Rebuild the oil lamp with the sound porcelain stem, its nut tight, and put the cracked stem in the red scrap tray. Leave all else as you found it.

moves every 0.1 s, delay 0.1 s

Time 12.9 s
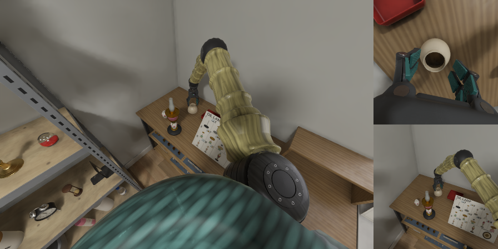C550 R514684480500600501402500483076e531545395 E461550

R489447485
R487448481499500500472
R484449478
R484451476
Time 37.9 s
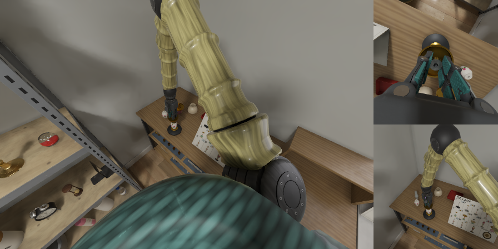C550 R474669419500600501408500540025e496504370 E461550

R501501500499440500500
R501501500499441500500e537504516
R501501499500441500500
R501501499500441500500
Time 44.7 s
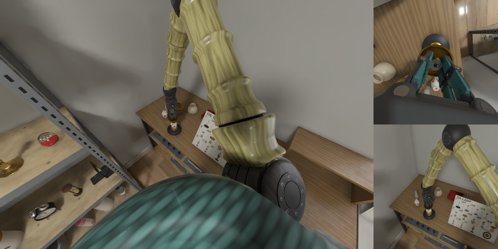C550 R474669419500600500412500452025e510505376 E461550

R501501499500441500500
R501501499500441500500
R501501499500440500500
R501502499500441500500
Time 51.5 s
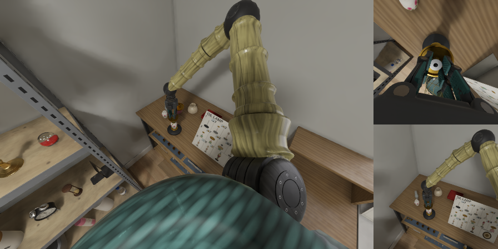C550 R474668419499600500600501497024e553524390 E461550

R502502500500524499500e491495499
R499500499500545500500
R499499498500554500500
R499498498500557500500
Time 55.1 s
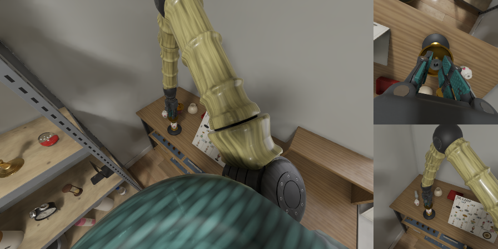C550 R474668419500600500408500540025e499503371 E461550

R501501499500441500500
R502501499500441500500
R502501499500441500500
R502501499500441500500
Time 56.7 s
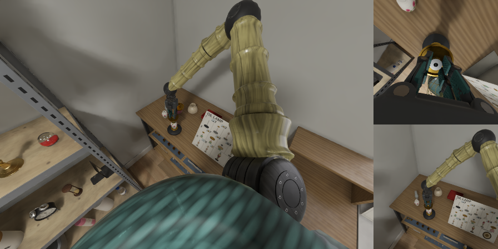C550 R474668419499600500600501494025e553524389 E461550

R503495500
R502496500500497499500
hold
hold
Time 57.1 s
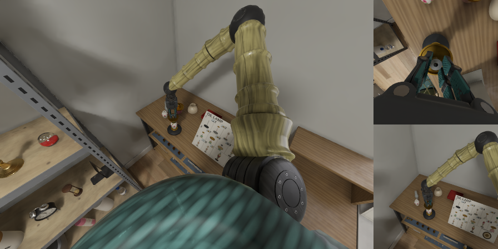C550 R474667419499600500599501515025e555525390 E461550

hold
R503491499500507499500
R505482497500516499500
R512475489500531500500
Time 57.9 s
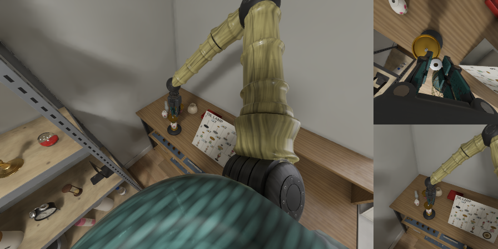C550 R483657410499600501584501446025e558507382 E461550

R522523478499551500500
R518531482500552500500e455491498
R515536485500553499500
R512540488499553499500
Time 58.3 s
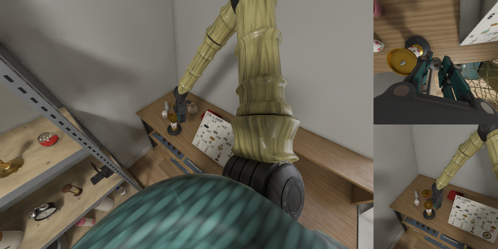C550 R494670401500600500513500401025e539503380 E461550

R509542492500554500500
R507542494500554500500
R505542495500553500500
R504542496500553500500
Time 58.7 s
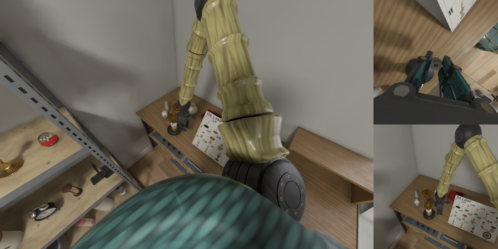C550 R497686398500600499445500416025e515513382 E461550

R502541498500552500500
R501535498500543500500
R501527499501532500500
R501519499501519500500
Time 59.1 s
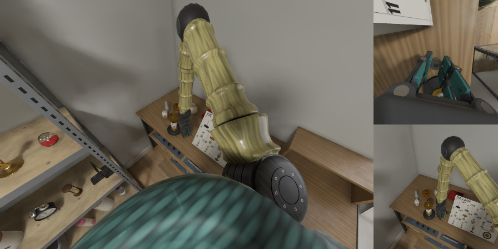C550 R498703397500600500404500471025e504527385 E461550

R500512499500507500500
R499507499
R500505499
R500502500
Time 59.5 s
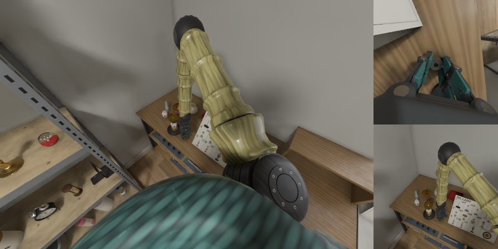C550 R498708397500600500402500483025e503531386 E461550

hold
hold
R500500500
hold
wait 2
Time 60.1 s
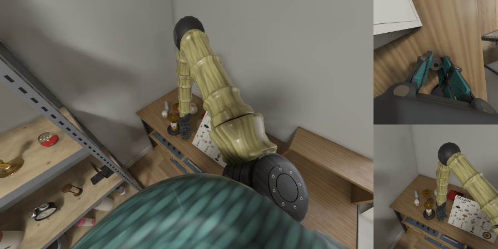C550 R498708397500600500402500482025e504531386 E461550

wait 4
R500500500500500500519
hold
hold
hold
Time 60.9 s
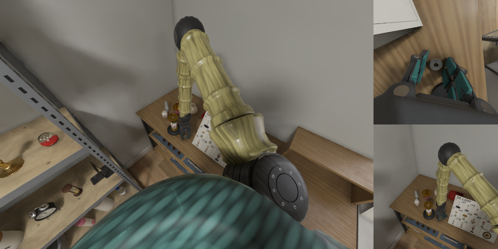C550 R498709397500600500402500482044e504531386 E461550

R499498499
R500491499
R500482500
R500467500
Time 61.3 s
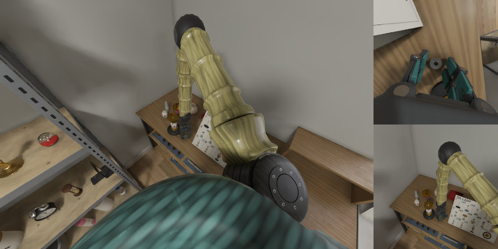C550 R498705397500600500402500482044e505528385 E461550

R500454499
R499447499
R498446500500500500540
R493448506500500500540
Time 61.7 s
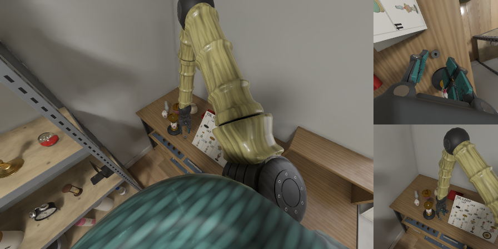C550 R498683397500600500402500482049e510508378 E461550

R487451512499500500540
R478459520499500499535
R470469527
R463481533500500500500e498499499
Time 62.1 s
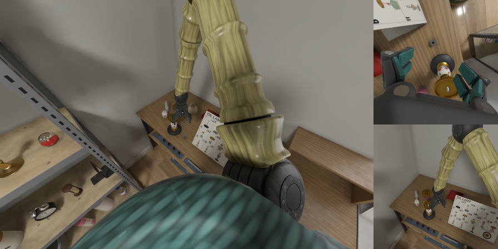C550 R489665405500600500402500482105e513495371 E461550

R461491535
R469502530
R478509521
R487513510
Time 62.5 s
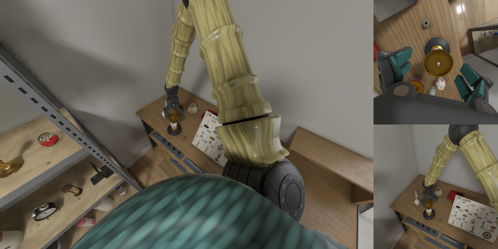C550 R475665418500600500402500482104e510501374 E461550

R495513503
R500509500
hold
hold
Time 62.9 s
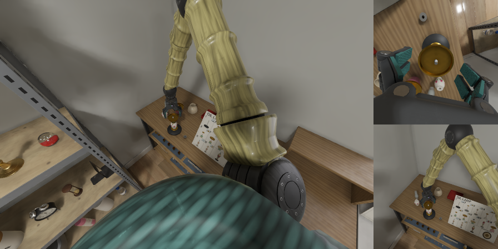C550 R474669419500600500402500482105e508505375 E461550

hold
hold
R500506499
R500511498
R499511499
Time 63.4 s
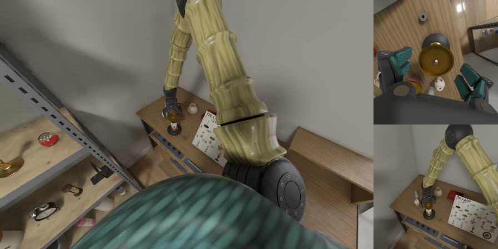C550 R474671419500600500402500482104e507506377 E461550

R499507500
R499505499
R500503499
hold
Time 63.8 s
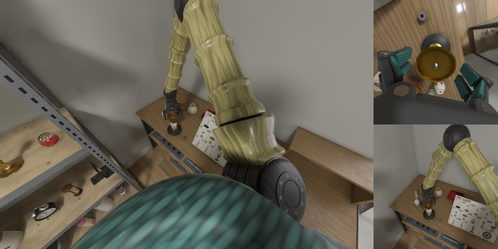C550 R474674418500600500402500482105e506508377 E461550

hold
R499500500500500500476
hold
hold
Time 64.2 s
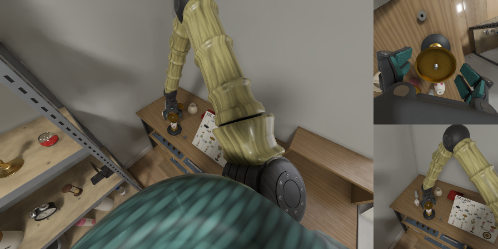C550 R474674419500600500402500482099e506509377 E461550

R500499499
R500499499500500500494
hold
hold
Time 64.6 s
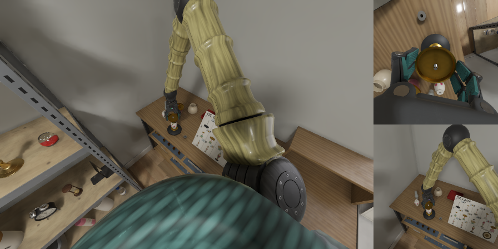C550 R474674418500600500402500482084e506508377 E461550

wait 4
R500492499
R500485499
R500479499
R501476500
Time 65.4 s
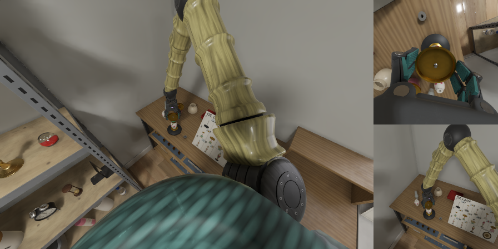C550 R474670418500600500402500482084e508504375 E461550

R506477504
R513481511
R523493520
R532505526e529511514
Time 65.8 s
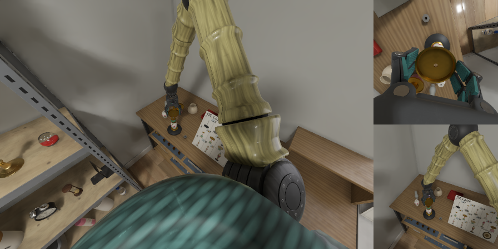C550 R478661422500600500402500482084e515500375 E461550

R535517528e529520518
R535523529e526525519
R533528527e521529519
R530531525e518532519
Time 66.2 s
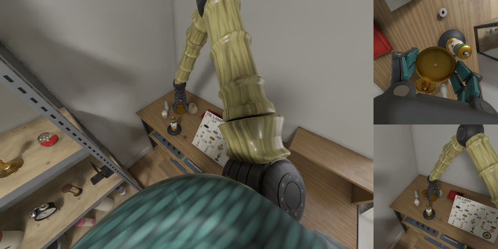C550 R493669434500600499402500482084e527510383 E461550

R528536522e515535518
R526539520e513537517
R522542518e511539516
R518544515e508541515
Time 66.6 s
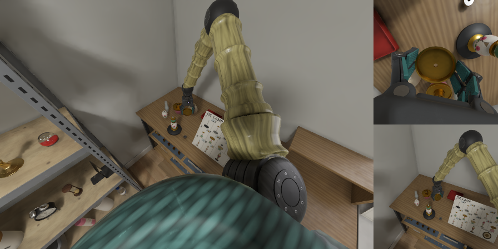C550 R504686444500600499402500482084e533527391 E461550

R513545510e504542513
R509543507e502540511
R504535503e499533508
R501525501e498524505
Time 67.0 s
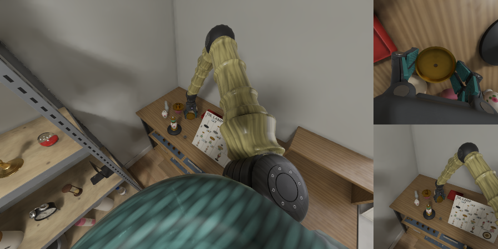C550 R510705449500600499402500482084e535544395 E461550

R499516499e497514502
R499509499e498510502
R499505499e499505501
R500503499e499504501
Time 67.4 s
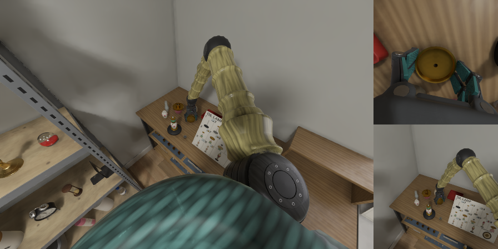C550 R510712449500600500402500482084e534549396 E461550

R500501499e500503501
Re500501500
hold
hold
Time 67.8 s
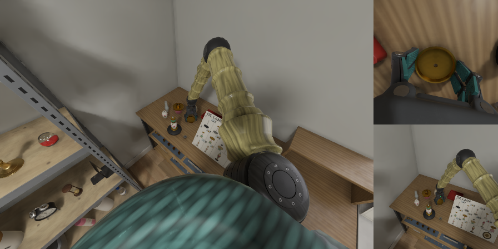C550 R510712449500600500402500482084e534549396 E461550

R500499500
hold
hold
hold
R499499499500500500521
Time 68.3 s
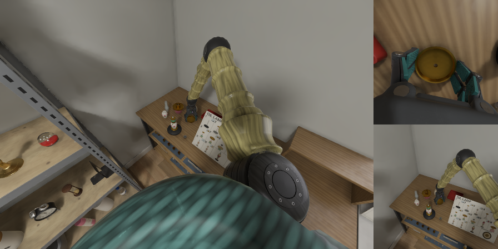C550 R510712449500600500402500482084e534549396 E461550

hold
hold
hold
hold
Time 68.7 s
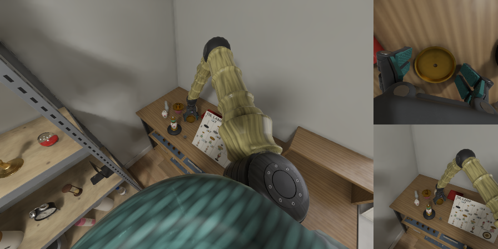C550 R510712449500600500402500482105e534549396 E461550

R500492499
R499482499
R496467497
R493455494500500499460
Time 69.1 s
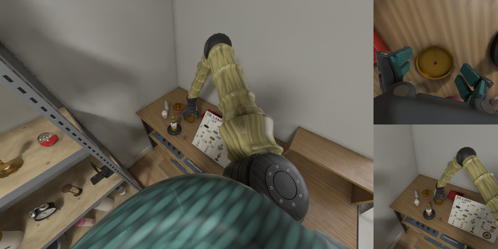C550 R510705448499600500402499482105e534542395 E461550

R487450489500500499460
R483451486500500500460
R479454483500500500463
R475457480
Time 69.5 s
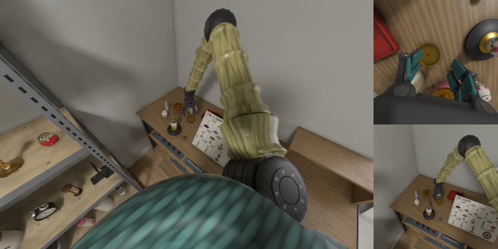C550 R502682442500600501402500482058e531522389 E461550

R472460477
R469463475e484466481
R466467473
R465471471
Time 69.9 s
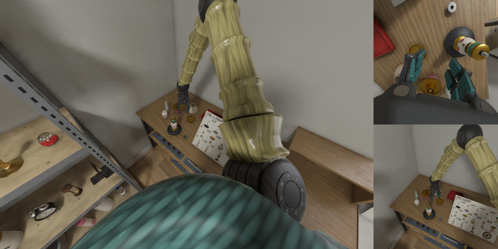C550 R490668432500600501402500482058e523506380 E461550

R464477470
R464482471499500500500
R471493476
R481504484
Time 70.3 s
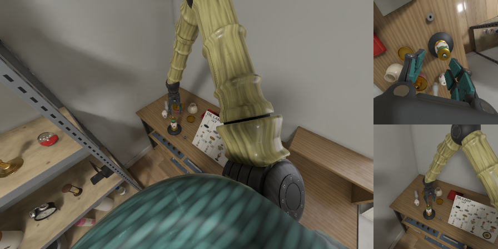C550 R476661420500600500402500482058e512498373 E461550

R491512492
R497514498
R500509500
hold
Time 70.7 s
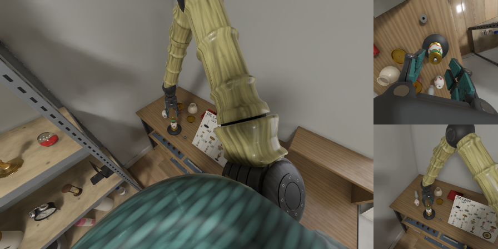C550 R474665418500600500402500482058e508501373 E461550

R500499499
hold
R500501500
R500510501
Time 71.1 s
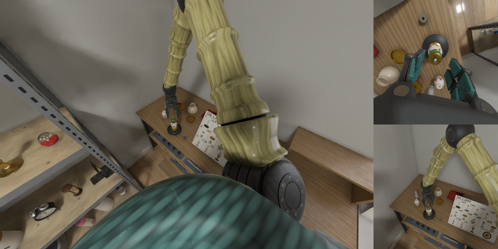C550 R474665418500600500402500482058e508502374 E461550

R500520501
R500527500
R500528500
R500522500
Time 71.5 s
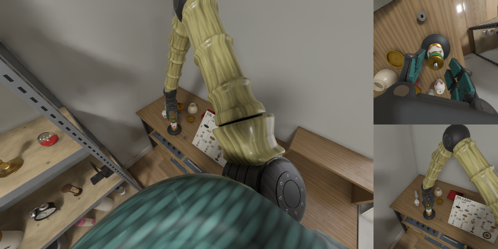C550 R474676419500600500402500482058e505510377 E461550

R500514499
R500508499
R499505499
hold
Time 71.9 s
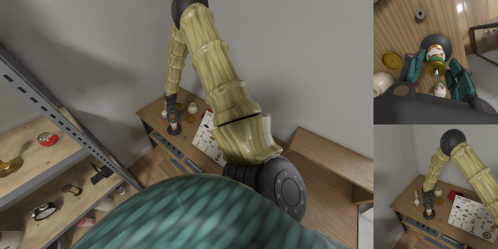C550 R474681419500600500402500482058e504514379 E461550

hold
R500499500500500500477
hold
R500500500
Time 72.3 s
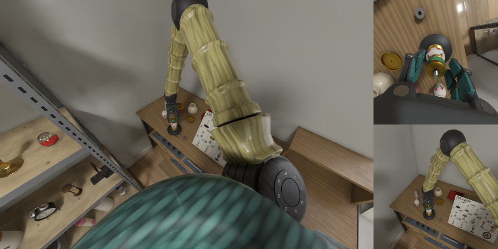C550 R474681419500600500402500482042e504514379 E461550

hold
hold
hold
R500491499500500500496
R500482499
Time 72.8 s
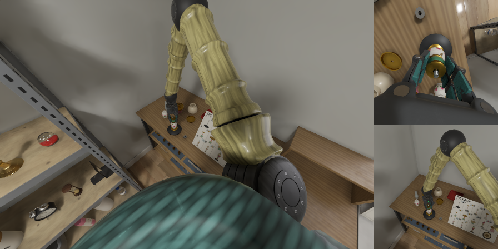C550 R474680418500600500402500482038e504513378 E461550

R500475499
R500472499e509480492
R499471500e510479491
R500473501e509481491
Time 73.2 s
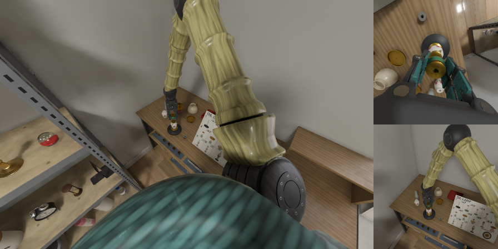C550 R474668419500600500402500482038e508504375 E461550

R502480506e509488495
R504487515e511496501
R507498528e513510510
R510509540e514522517
